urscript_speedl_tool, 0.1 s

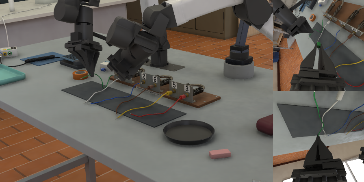R -156 413 1359, -2 90 -43, 88 -18 -43, 0. L -46 345 1250, -47 55 69, 68 72 -11, 11. Camera 1293, -1 33 94, 100 4 0

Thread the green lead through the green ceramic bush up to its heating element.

speedl(in_tool([0.006, 0.049, -0.018, -0.29, -0.22, -0.61]), a=5) # right
rq_move(255) # right
speedl(in_tool([0.003, -0.007, 0.004, 0.02, 0.02, -0.07]), a=5) # left
rq_move(227) # left
